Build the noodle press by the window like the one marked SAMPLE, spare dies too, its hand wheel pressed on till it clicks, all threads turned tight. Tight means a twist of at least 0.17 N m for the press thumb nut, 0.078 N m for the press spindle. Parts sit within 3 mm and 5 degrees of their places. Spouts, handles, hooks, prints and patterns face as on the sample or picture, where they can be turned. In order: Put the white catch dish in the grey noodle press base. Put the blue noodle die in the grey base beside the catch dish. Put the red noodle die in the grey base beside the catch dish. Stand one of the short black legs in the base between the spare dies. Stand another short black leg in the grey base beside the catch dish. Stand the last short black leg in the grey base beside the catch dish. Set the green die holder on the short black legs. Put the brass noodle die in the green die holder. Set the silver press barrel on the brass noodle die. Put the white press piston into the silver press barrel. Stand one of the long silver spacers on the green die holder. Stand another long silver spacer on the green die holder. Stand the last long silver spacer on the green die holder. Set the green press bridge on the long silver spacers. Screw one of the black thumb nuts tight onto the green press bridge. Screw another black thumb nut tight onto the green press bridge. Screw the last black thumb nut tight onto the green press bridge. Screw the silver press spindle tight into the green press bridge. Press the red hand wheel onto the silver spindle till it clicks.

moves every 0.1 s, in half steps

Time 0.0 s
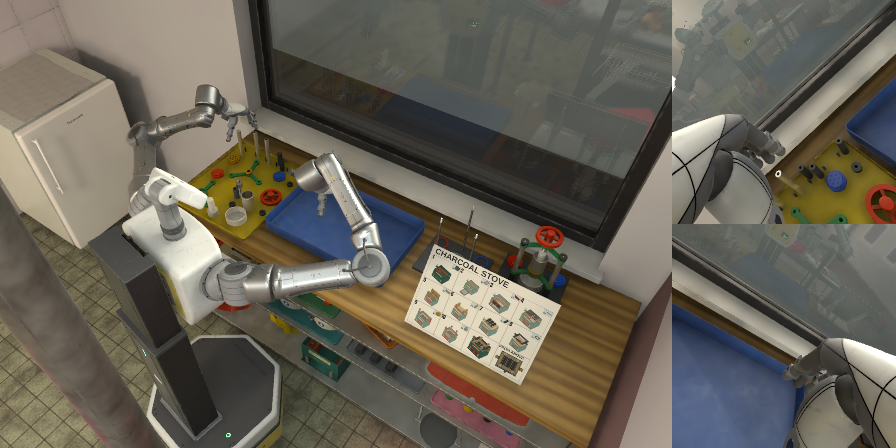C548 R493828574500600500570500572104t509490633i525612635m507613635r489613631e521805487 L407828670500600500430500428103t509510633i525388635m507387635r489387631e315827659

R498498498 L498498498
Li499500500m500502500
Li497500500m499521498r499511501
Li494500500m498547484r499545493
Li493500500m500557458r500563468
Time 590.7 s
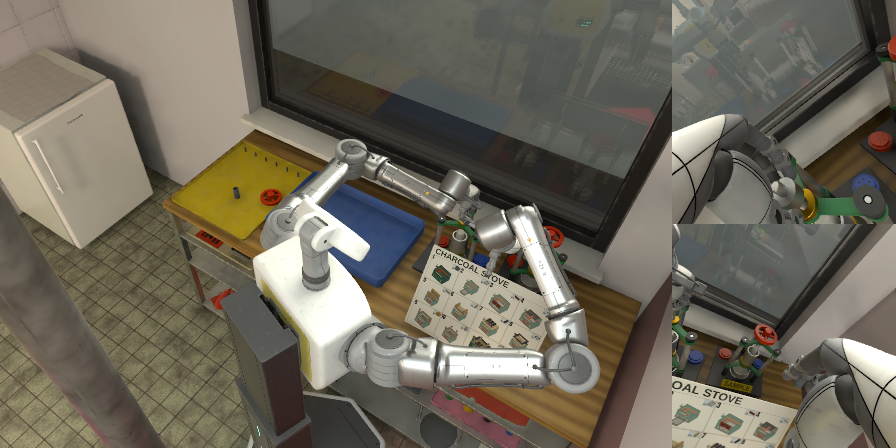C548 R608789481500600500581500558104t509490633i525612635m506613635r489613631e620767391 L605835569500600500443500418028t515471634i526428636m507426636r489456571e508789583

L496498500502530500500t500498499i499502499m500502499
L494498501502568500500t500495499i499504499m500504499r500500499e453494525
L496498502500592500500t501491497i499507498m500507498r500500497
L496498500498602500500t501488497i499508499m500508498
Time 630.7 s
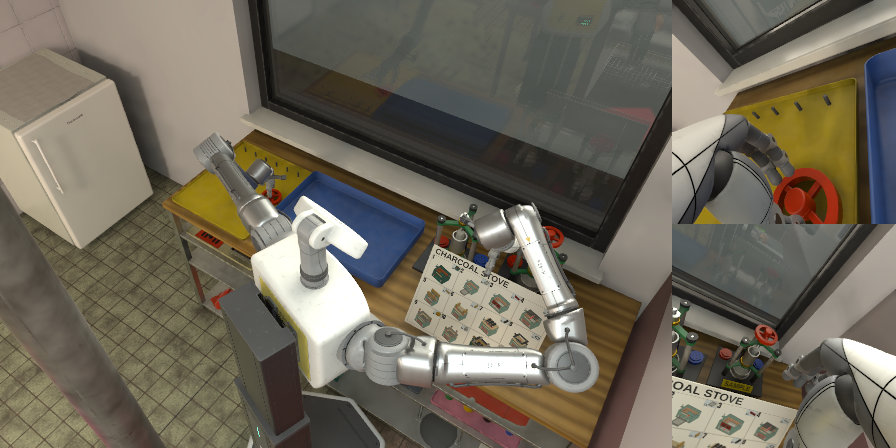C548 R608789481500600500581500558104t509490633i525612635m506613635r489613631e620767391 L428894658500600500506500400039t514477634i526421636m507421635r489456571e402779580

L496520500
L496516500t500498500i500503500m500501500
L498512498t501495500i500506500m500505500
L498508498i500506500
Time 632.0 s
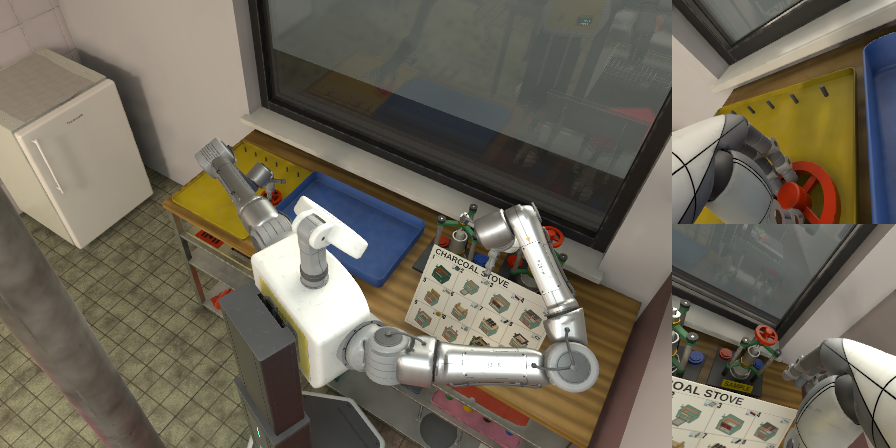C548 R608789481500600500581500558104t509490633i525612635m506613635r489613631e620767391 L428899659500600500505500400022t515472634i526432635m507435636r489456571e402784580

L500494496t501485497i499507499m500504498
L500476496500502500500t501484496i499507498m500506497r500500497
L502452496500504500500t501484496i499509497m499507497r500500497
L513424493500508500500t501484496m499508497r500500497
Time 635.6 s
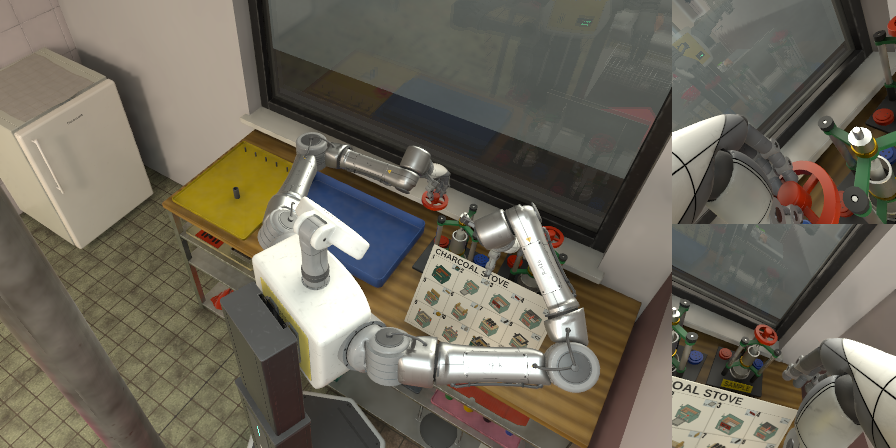C548 R608789481500600500581500558104t509490633i525612635m506613635r489613631e620767391 L584828582500600499423500437018t515469634i526433635m507435635r489454560e479790594

L588466435500512500500t500479493
L583472439500512498500t500479493i498513495
L575482444500510498500t500479493
L546506465500506498500t500479493
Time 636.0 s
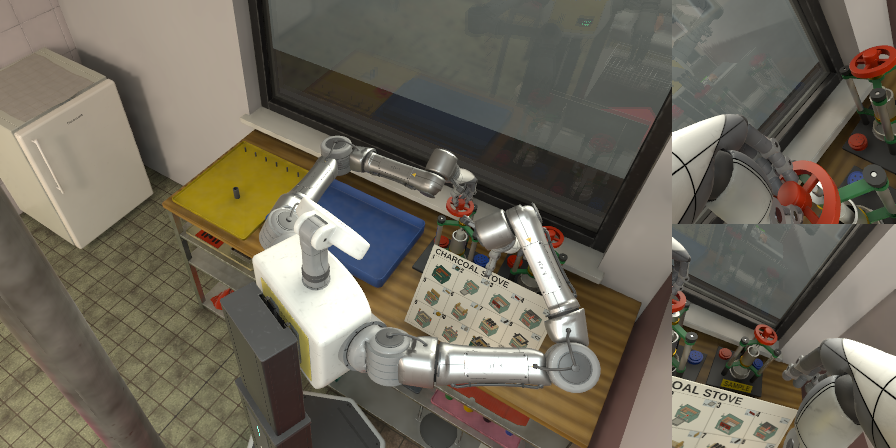C548 R608789481500600500581500558104t509490633i525612635m506613635r489613631e620766391 L602822569499600499418499443018t515469634i526434635m507435635r489454560e499789588

L518526484500504498500t500479493i497512496
L500524498t500479493
L496508502500502498500t500479493
Lt500479493
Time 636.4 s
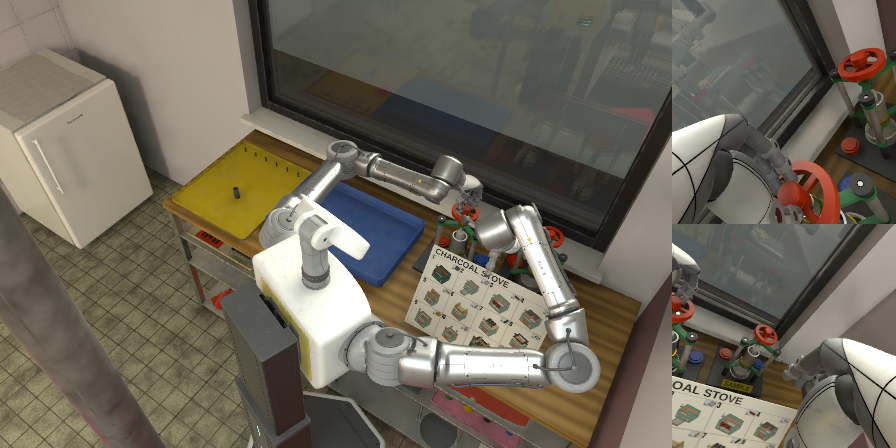C548 R608789481500600500581500558104t509490633i525612635m506613635r489613631e620766391 L604826567500600500416500445018t515469634i526433635m507435635r489454560e501792587

Lt500479493
Lt500479493
Lt500479493
L496498502t500479493
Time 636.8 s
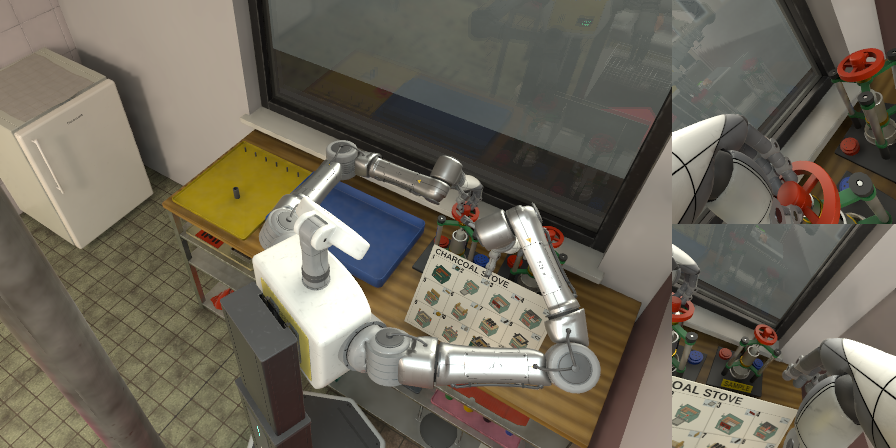C548 R608789481500600500581500558104t509490633i525612635m506613635r489613631e620767391 L604827567500600500416500445018t515469634i526433635m507435635r489454560e501792587

L494498501t500479493
Lt500479493
Lt500479493
Lt500479493
Lt500479493
L502498504500498500500t500479493
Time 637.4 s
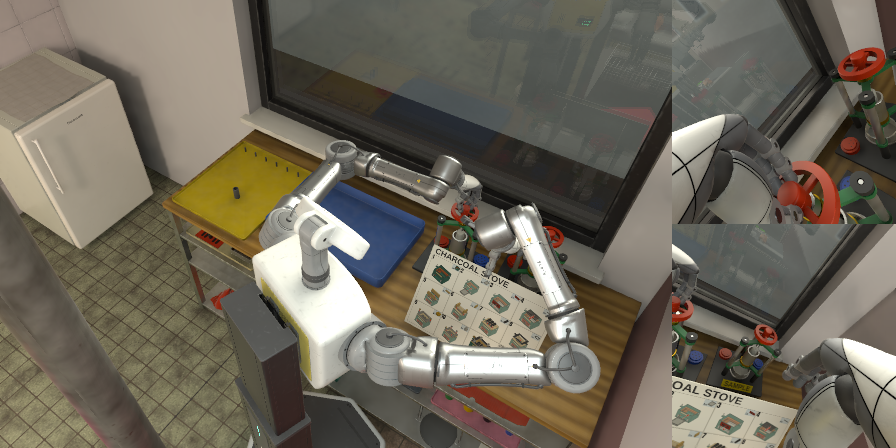C548 R608789481500600500581500558104t509490633i525612635m506613635r489613631e620767391 L604827567500600500416500445018t515469634i526433635m507435635r489454560e500792587

L506502515498496496500t500479493e504498498
L506502517t500479493
L501500510t499479493
Lt499479493
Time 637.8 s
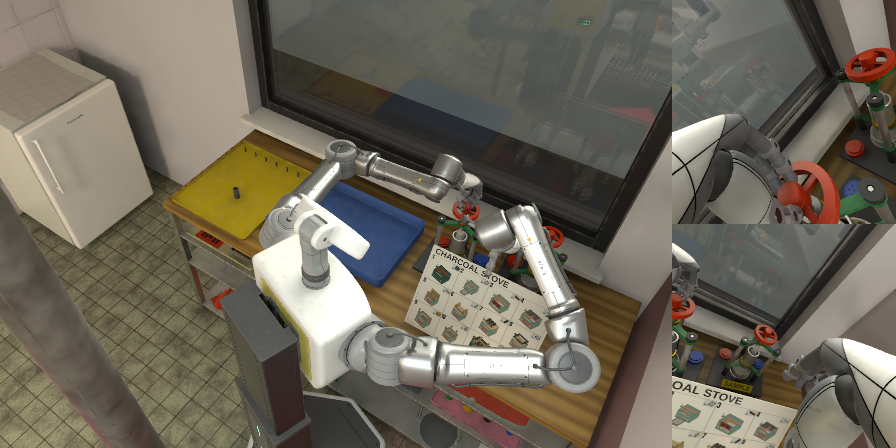C548 R608789481500600500581500558104t509490633i525612635m506613635r489613631e620766391 L606827570502600499417501444018t515469634i526433635m507435635r489454560e500792587

Lt499479493
Lt499479493
Lt499479493
Lt499479493
L498504498t499479493
L498512498500500498500t499479493i498513495
L498516498t499480493
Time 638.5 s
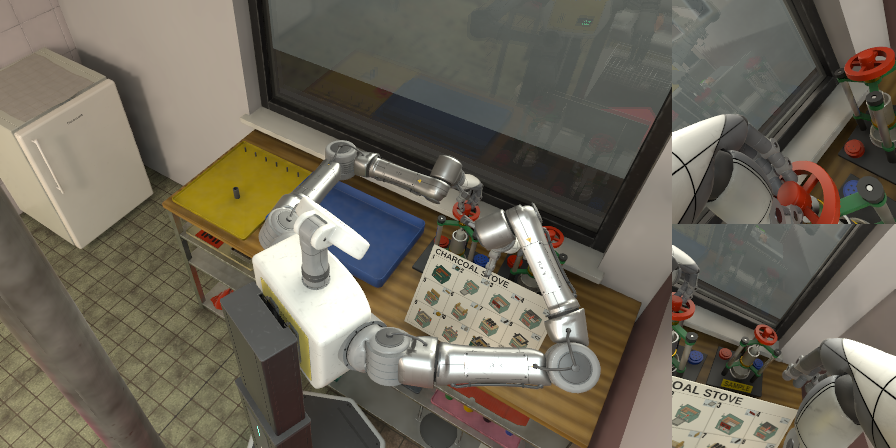C548 R608789481500600500581500558104t509490633i525612635m506613635r489613631e620766391 L606829570502600499417501444018t515469634i526433635m507435635r489454560e500793587

L498514500t499479493
L498514500t499479494
L496514500t499479494i498512496m500508497
Lt499479494
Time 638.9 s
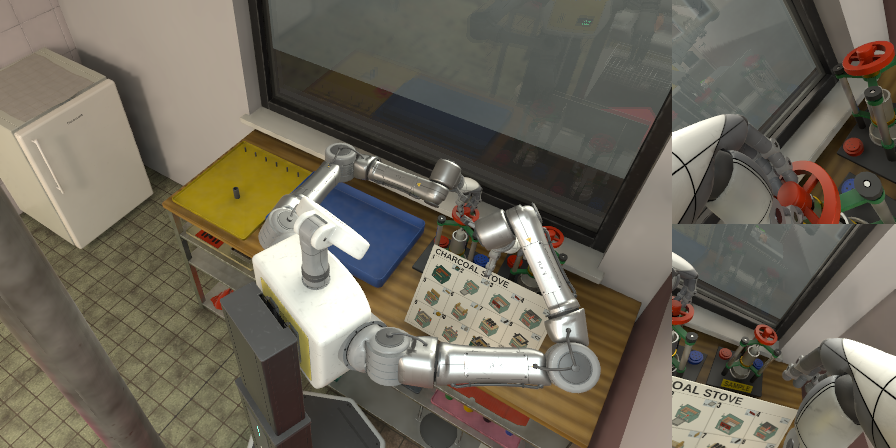C548 R608789481500600500581500558104t509490633i525612635m506613635r489613631e620766391 L606832570503600499417502444018t515469634i526434635m507435635r489454560e499795587

Lt499479493
L498498500t499479493
Lt499479493m499508496
Lt500475491i497515495m499510495
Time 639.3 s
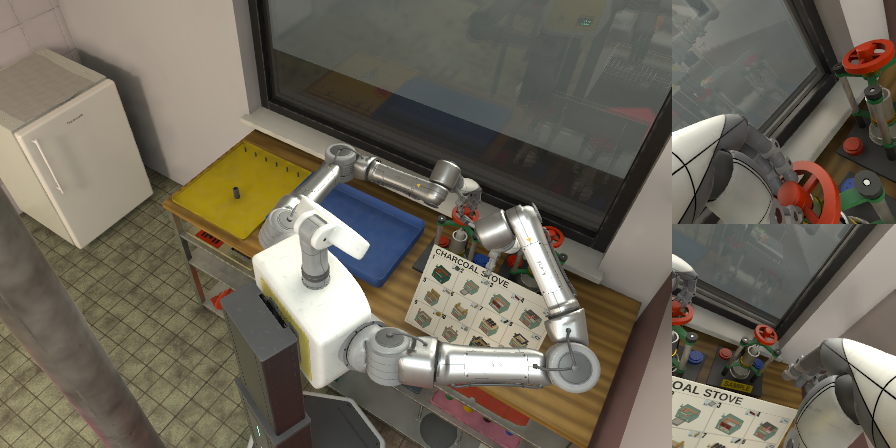C548 R608789481500600500581500558104t509490633i525612635m506613635r489613631e620766391 L606833570503600499417502444018t515469634i526434635m507435635r489454560e499795587

L498502498t502463484i496520491m499516491
L498506498t502462483i496521491m499517492
L496510498t502460482i496523490m498518491
L498516500t502460483
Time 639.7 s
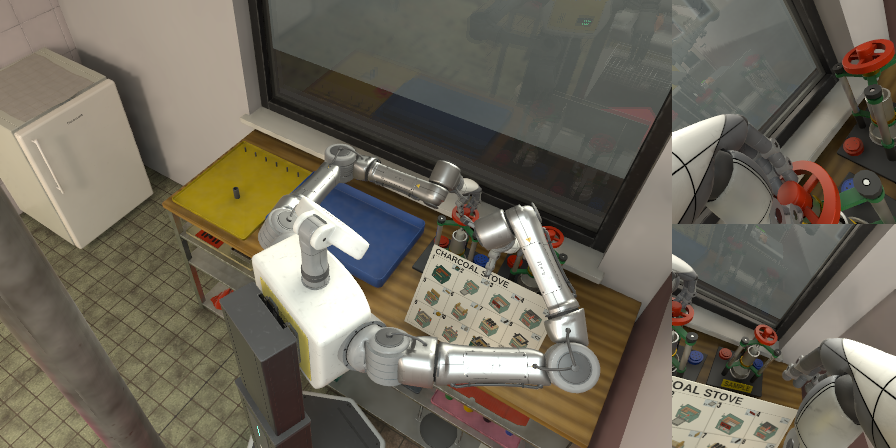C548 R608789481500600500581500558104t509490633i525612635m506613635r489613631e620766391 L606833570503600499417502444017t516468634i526434635m506436635r489454560e499796587

L498522500t502461483
L498526500t502461483m501515493
L498530500t505461482i496521492m502516492
L498532500t505461482i496520492
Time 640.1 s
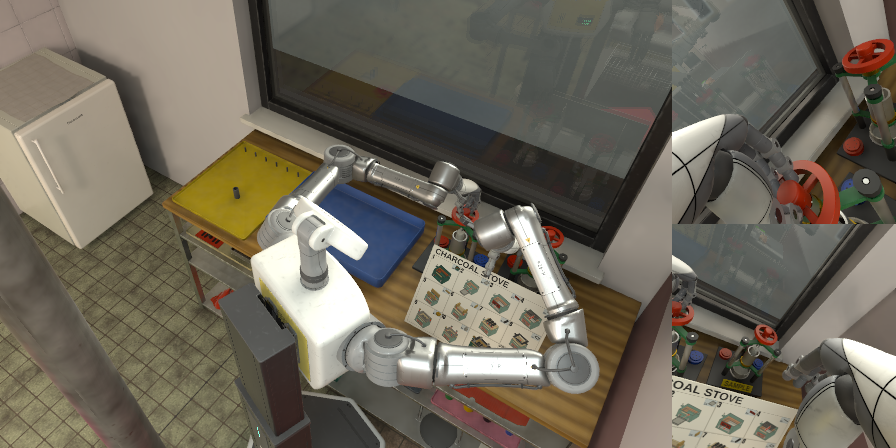C548 R608789481500600500581500558104t509490633i525612635m506613635r489613631e620767391 L605833570504600499417503444016t516468634i527434635m506438634r489454560e499796587

L500534498t505462483m500516492
L500536496t504463484i494520493m498516492
L500538496t504463484
Lt504463484
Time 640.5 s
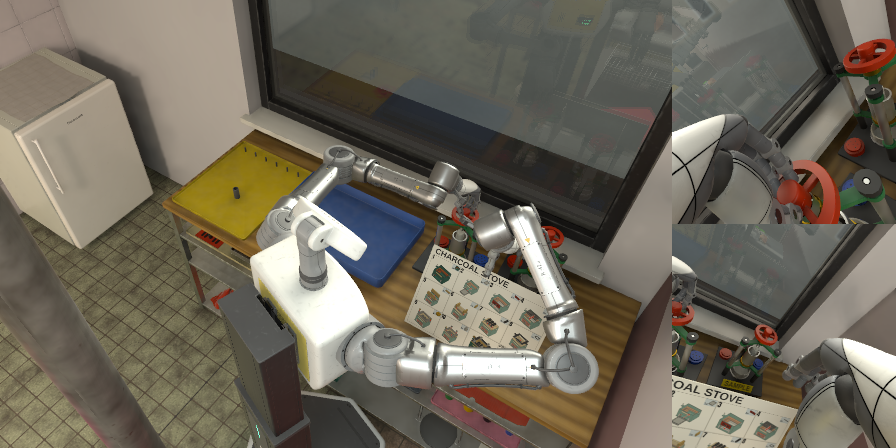C548 R608789481500600500581500558104t509490633i525612635m506613635r489613631e620767391 L605834570504600500418503443016t516468634i526434635m505437634r489454560e499797587

Lt505462483i496520492
Lt505462483i497521492
L500536500t505461483m500516492
L500528500t505461483i496521492
L500518498t505461483
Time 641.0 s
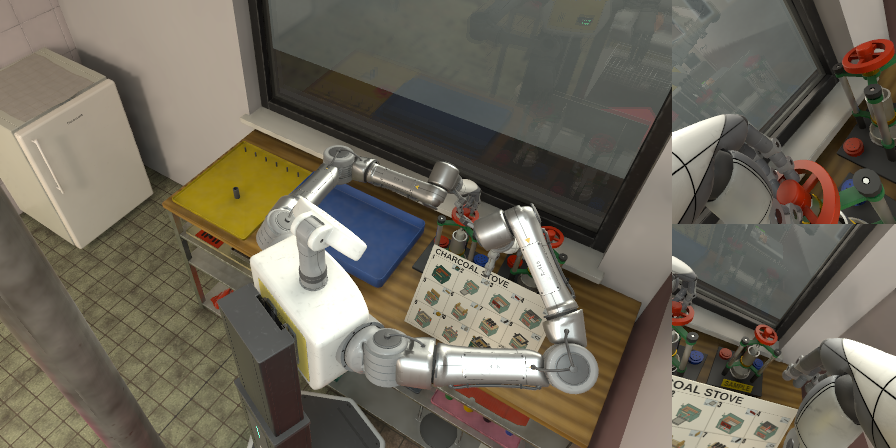C548 R608789481500600500581500558104t509490633i525612635m506613635r489613631e620767391 L605834570504600499417503444015t516468633i528434635m504438634r489454560e499797587

L500510498t505461483i495520492
L500502500t505462483
L500498498t505462483
L500494498t504462484
